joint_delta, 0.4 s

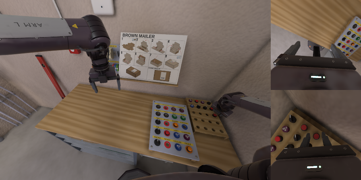R joints 87 78 -126 63 -40 -11 -27, 414 -746 94, 16 -48 -86, -95 -31 0, 40. L joints 132 14 -120 86 -75 41 157, 513 65 400, 0 0 -100, 0 -100 0, 110. Torso joints 868. Base. Camera 137 -18 733, 71 -13 -69, -18 -98 0

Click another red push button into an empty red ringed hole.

R444466495465541522530500 B500500500
